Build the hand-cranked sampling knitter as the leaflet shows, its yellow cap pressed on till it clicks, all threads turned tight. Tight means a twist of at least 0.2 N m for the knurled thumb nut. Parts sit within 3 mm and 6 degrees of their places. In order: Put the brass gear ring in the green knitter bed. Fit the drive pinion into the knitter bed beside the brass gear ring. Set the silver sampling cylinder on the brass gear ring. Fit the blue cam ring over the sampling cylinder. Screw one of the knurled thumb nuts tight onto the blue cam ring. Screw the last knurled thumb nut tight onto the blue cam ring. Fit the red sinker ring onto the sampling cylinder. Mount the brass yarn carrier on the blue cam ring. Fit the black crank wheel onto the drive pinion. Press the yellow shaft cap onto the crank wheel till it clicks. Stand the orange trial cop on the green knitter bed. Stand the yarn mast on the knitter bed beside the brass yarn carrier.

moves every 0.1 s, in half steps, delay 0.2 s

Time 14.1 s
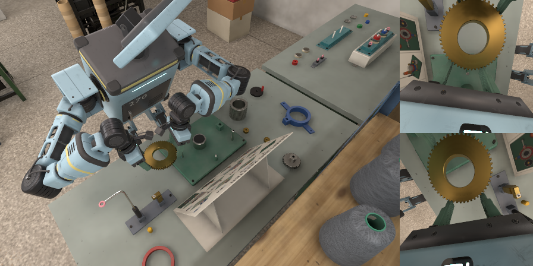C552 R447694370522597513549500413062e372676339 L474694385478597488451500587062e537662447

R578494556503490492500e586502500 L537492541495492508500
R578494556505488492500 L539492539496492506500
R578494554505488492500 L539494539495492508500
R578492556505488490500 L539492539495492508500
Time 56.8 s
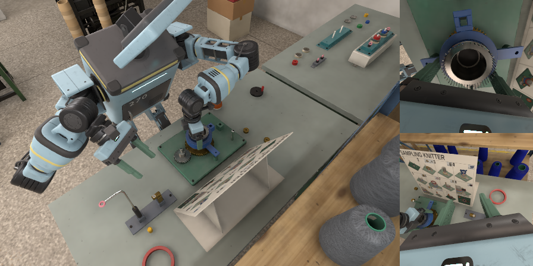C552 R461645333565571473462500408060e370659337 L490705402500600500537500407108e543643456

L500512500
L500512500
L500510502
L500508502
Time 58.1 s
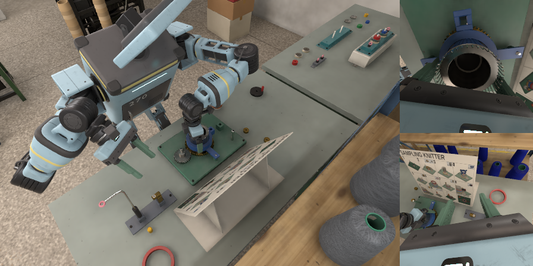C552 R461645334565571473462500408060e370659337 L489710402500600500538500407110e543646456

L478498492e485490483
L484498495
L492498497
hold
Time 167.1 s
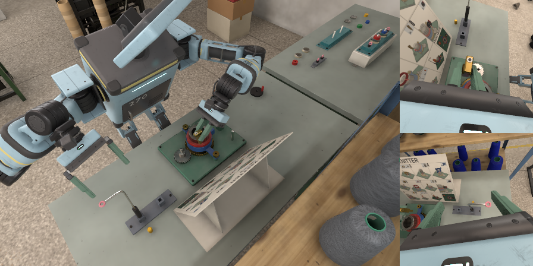C552 R438644324558571460443500418110e348656343 L500677389448571452433501574020e557659483

L573510581
L569520579
L552544560
L531566538
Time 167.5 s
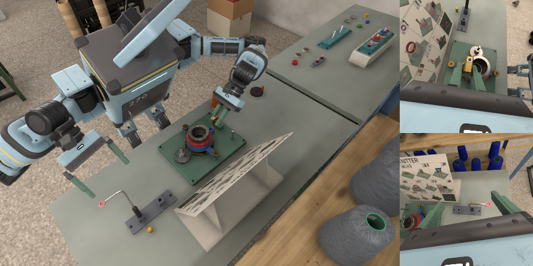C552 R438644324558571460443500418110e348656343 L516679406448571452433501574020e559662505

L515564517
L506546504
L500524500
hold
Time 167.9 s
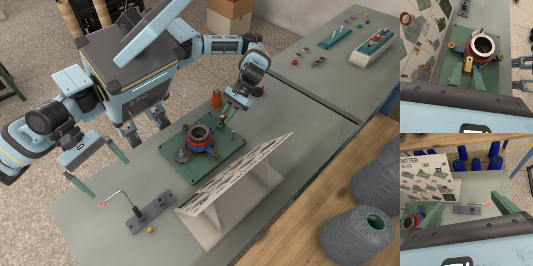C552 R438644324558571460443500418110e348656343 L520691412448571452433500574020e558667513

hold
hold
L484498503500500502500
L466500506e502492504
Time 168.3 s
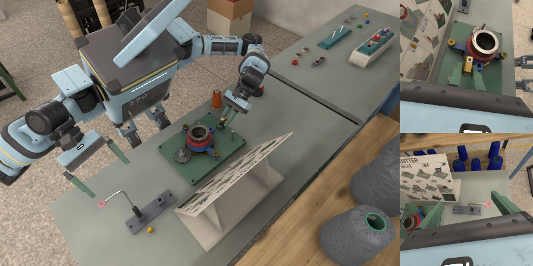C552 R438644324558571460443500418110e348656343 L520693412448571453433500574020e558667513

L449500508e502490502
L443500510e500498496
L451504509
L463508507
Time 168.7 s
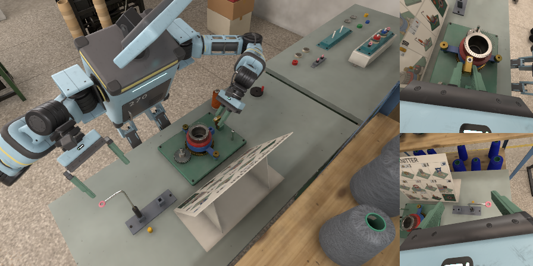C552 R438644324558571460443500418110e348656343 L510693413448571452433500574020e558666513

L480510505
L494514502
L500522500
L502528500
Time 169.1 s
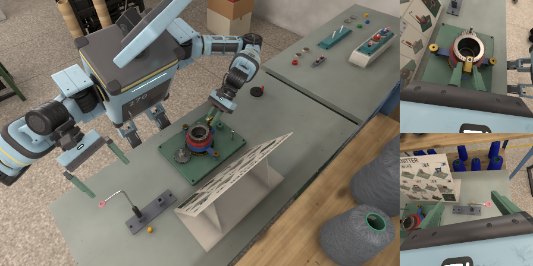C552 R438644324558571460443500418110e348656343 L505695414447571453433500574020e558667512

L500528500
L500518500
hold
hold
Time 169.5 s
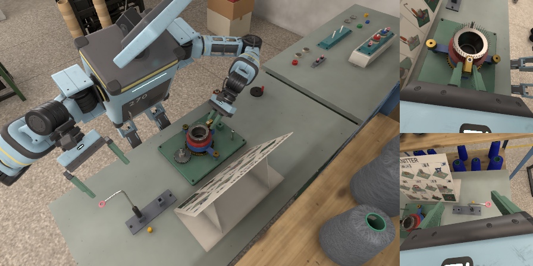C552 R438644324558571460443500418110e348656343 L505701414447570452433500574020e558670513

hold
L500502500500500500516
hold
hold
hold
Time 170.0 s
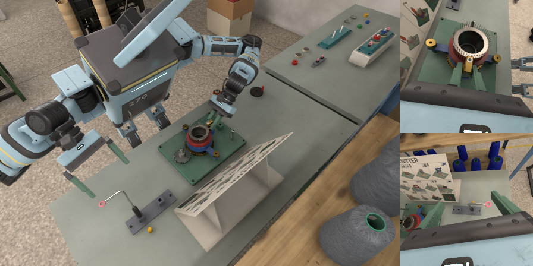C552 R438644324558571460443500418110e348656343 L505701414447571452433500574036e558670513

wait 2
L508488507500498500500
L519476515502496500527
L531464522504488496500
L538460527506478494540
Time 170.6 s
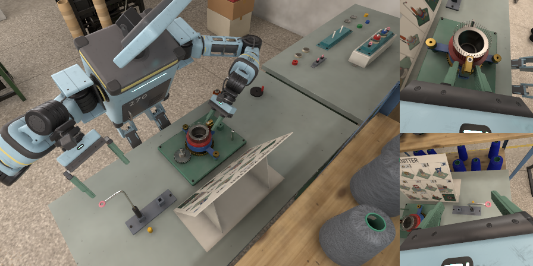C552 R438644324558571460443500418110e348656343 L507699415448571452432500573036e557669515

R500500500 L550472534509470493500
L559486538509466493518
L571494543509466493500
L577496549511468493506
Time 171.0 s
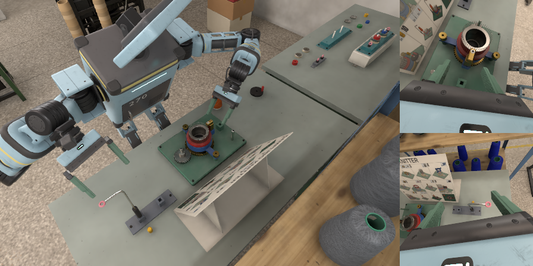C552 R438644324558571460443500418110e348656343 L516693422460575448420499560083e556663526

L581498552512468495500
L583500552510466495504
L584500554510466495500
L584500556512468495500
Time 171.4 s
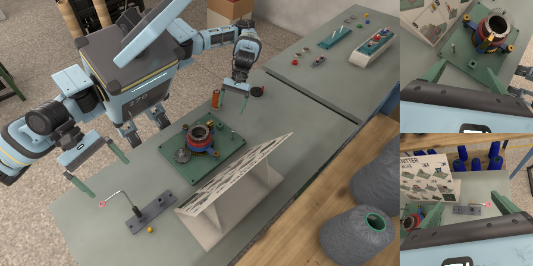C552 R438644324558571460443500418110e348656343 L532692433477581446408499538093e550660540

L584502556512468497500
L584500556512466497500
L584500558512466499500
L584502558512468499503
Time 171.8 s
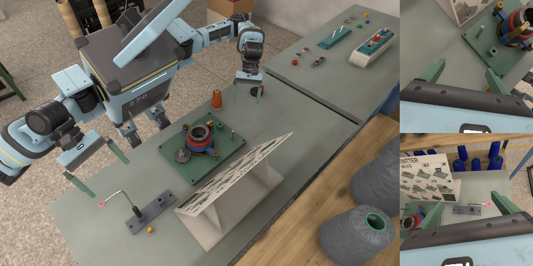C552 R438644324558571460443500418110e348656343 L551692445493585449401500514093e545657549

L586502558514466499500
L586500558514466501500
L584500560512466501500
L584502560512468501500
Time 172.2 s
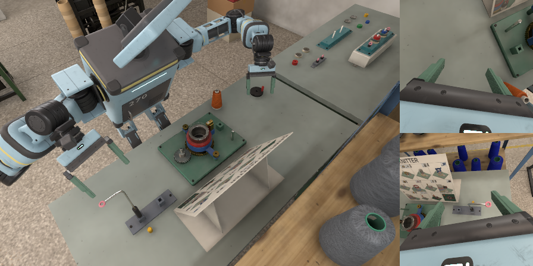C552 R438644324558571460443500418110e348656343 L569692458505590457401500488096e542656554

L584500560512468501500
L586500560512466503500
L586502560512466503500
L582502558512468505500
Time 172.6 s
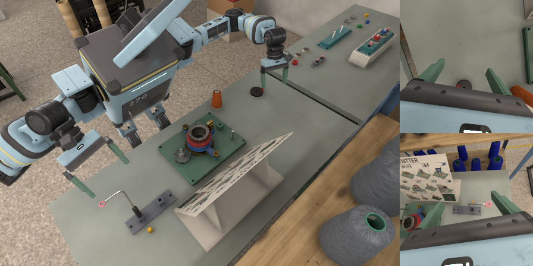C552 R438644324558571460443500418110e348656343 L588692472513594467407500464096e542656554

L578500558510468505500
L573500551510470505500
L555500540508478503500
L536500525506486502500
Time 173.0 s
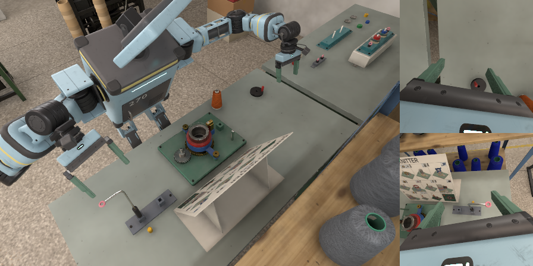C552 R438644324558571460443500418110e348656343 L607692487515597479420499440096e545657550

L517500513
hold
L500500500500500498500
hold
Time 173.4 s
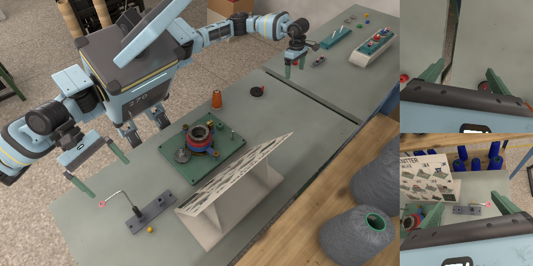C552 R438644324558571460443500418110e348656343 L612692490515597482424500435096e546658547

B499499500
B496496500
B489490500
B482483500
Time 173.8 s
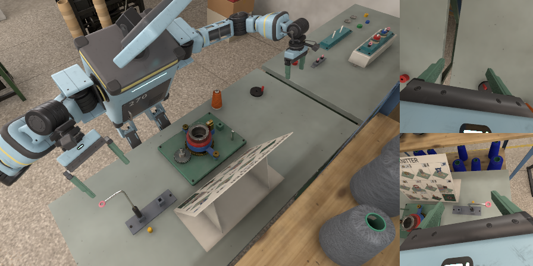C552 R438644324558571460443500418110e347656343 L612692490516597482424500435096e545658548

B475476500
B469471500
B466468500
B465467500
